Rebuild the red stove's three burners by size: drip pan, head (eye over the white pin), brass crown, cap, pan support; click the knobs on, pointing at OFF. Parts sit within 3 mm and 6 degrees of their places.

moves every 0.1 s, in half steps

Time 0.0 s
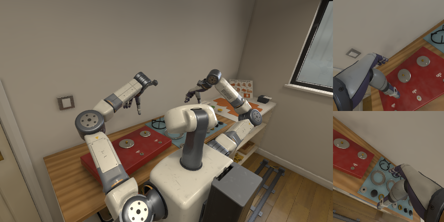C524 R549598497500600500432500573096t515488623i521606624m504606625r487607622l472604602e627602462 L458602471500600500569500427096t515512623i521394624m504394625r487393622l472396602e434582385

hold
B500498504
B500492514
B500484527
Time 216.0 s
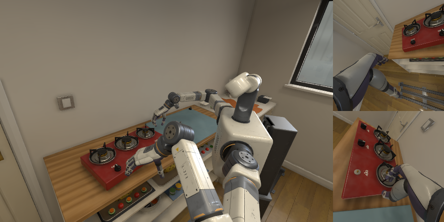C524 R496649517497600495406496466036t515522625i523572626m507572626r490540566l479539560e595605560 L489615365500600500598500479096t515512623i521394624m504394625r487393622l472396602e540599287

R537500606500524497500
R539500604500524497500
R539500607500524500500
R539500607500524500500
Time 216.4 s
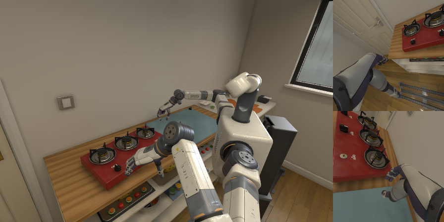C524 R504649539497600495401496484036t515522625i523572626m507572626r490540566l479539560e610605560 L489615365500600500598500479096t515512623i521394624m504394625r487393622l472396602e540599287

R539500607500524497500
R537500606500524497500
R537500606500524497500
R539500607500524500500e529506492 Le499500498
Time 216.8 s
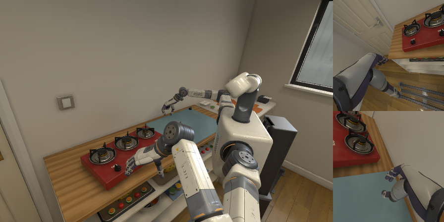C524 R512649562498600495400498501036t515522625i523572626m507572626r490540566l479539560e619604558 L489615365500600500598500479096t515512623i521394624m504394625r487393622l472396602e540599287

R539500607500524500500
R537500606500524500500
R539502607500524497500
R537500606500524497500
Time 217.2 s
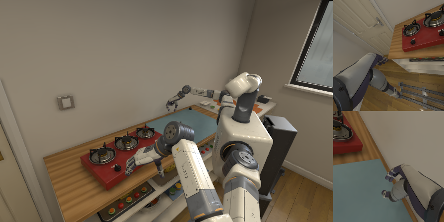C524 R521649584497600495402498519036t515522625i523572626m507572626r490540566l479539560e623605557 L489615365500600500598500479096t515512623i521394624m504394625r487393622l472396602e540599287

R537500606500524497500
R539500607502524499500
R539500604502524499500
R539500604500524500500
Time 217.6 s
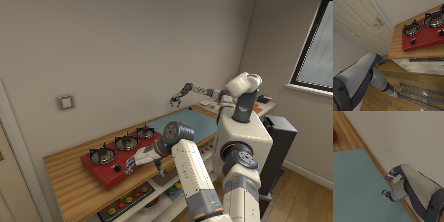C524 R529649607498600495407499536036t515522625i523572626m507572626r490540566l479539560e622604557 L489615365500600500598500479096t515512623i521394624m504394625r487393622l472396602e540599287

R536502604500524500500
R536512604502524499500
R535528600500522497500
R530552583500520497500
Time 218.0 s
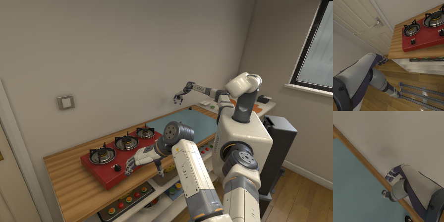C524 R538652629497600495414500551036t515522625i523572626m507572626r490540566l479539560e614605559 L489615365500600500598500479096t515512623i521394624m504394625r487393622l472396602e540599287

R520572561502514499500
R512570534503508500500
R506556513
R502532503
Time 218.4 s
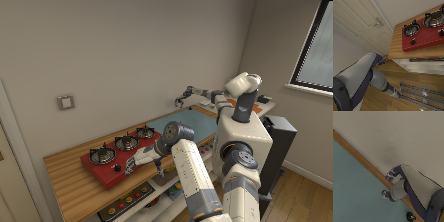C524 R541665637497600495418500557036t515522625i523572626m507572626r490540566l479539560e607607560 L489615365500600500598500479096t515512623i521394624m504394625r487393622l472396602e540599287

hold
hold
hold
hold
hold
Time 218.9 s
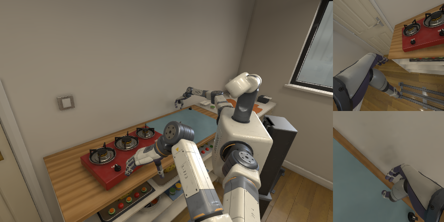C524 R541667638497600496418500557036t515522625i523572626m507572626r490540566l479539560e607607560 L489615365500600500598500479096t515512623i521394624m504394625r487393622l472396602e540599287

B496494500
B489483500
B480471500
B473461500
